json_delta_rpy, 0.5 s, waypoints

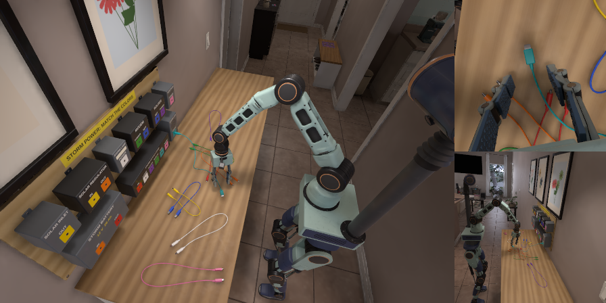R 476 -56 62, -9 16 -98, 86 52 0, 57. Base. Camera 335 625 992, 13 -69 -71, -97 -25 7

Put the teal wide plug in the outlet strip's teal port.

{"arm": {"position": {"x": -26.7, "y": 18.3, "z": 8.6}, "rotation": {"roll": 28.7, "pitch": 16.2, "yaw": 2.2}, "grip": 0.48}, "base": {"forward": 0.3, "left": -0.1, "turn_left": 0.0}}
